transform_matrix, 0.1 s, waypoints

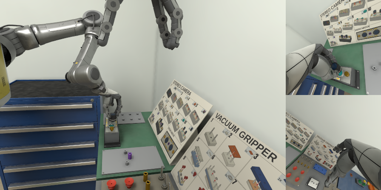R 569 -336 498, 0 0 -100, 100 0 0, 104, tips 9 -10 133, 25 112 135, 7 113 135, -11 113 131. L 534 117 139, 1 0 -100, -79 -61 0, 24, tips 15 -30 134, 25 -70 136, 7 -70 135, -11 -46 60. Base. Camera 516 -672 509, 19 93 -32, 98 -18 4
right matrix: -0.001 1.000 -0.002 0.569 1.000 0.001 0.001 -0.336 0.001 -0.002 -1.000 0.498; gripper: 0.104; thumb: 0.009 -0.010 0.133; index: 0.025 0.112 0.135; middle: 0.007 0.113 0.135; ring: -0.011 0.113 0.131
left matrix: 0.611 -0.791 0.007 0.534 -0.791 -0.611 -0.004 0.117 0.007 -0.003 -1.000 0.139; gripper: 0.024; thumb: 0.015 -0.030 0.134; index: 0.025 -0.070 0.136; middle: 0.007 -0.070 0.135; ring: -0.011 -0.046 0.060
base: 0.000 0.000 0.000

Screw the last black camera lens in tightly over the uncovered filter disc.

right matrix: -0.001 1.000 -0.001 0.570 1.000 0.001 -0.001 -0.337 -0.001 -0.001 -1.000 0.498
left matrix: 0.645 -0.764 -0.004 0.526 -0.764 -0.645 0.005 0.127 -0.007 0.000 -1.000 0.121; gripper: 0.009; thumb: 0.016 -0.050 0.128; index: 0.024 -0.059 0.133; middle: 0.006 -0.059 0.131
base: 0.001 0.000 0.000
